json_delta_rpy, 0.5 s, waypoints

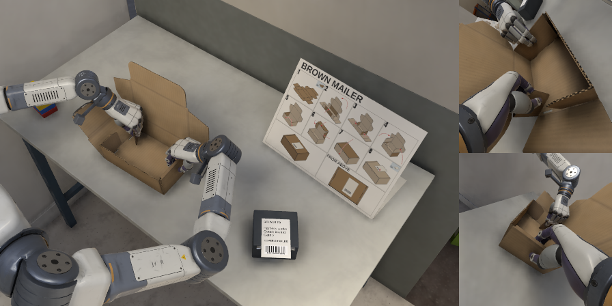R 578 -23 55, -3 26 -96, -12 96 26, 9, tips 16 41 123, 24 65 125, 6 64 124, -10 41 60, -22 40 55. L 596 186 45, 20 4 -98, -28 96 -1, 0, tips 18 -45 123, 16 -56 125, 7 -46 60, -10 -43 56, -22 -42 50. Base. Camera -1 -675 1219, 48 38 -79, 63 -78 0

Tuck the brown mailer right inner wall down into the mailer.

{"right": {"position": {"x": 1.7, "y": -0.3, "z": 4.8}, "rotation": {"roll": -0.6, "pitch": 0.5, "yaw": -0.2}, "grip": 0.01, "thumb": {"thumb_x": 3.0, "thumb_y": 27.5, "thumb_z": -13.5}, "index": {"index_x": -1.8, "index_y": -14.5, "index_z": -5.0}, "middle": {"middle_x": -0.5, "middle_y": -11.4, "middle_z": -4.6}, "ring": {"ring_x": -1.0, "ring_y": 1.1, "ring_z": -3.8}, "little": {"little_x": 0.6, "little_y": 0.6, "little_z": -2.7}}, "left": {"position": {"x": -0.7, "y": 1.2, "z": -18.4}, "rotation": {"roll": 0.4, "pitch": 1.9, "yaw": -0.7}, "thumb": {"thumb_x": 1.5, "thumb_y": -26.6, "thumb_z": -13.4}, "index": {"index_x": 6.1, "index_y": 29.5, "index_z": -15.1}, "middle": {"middle_x": -0.2, "middle_y": 0.6, "middle_z": 2.6}, "ring": {"ring_x": -0.2, "ring_y": -0.1, "ring_z": -0.1}, "little": {"little_x": 0.2, "little_y": 0.9, "little_z": 1.4}}}
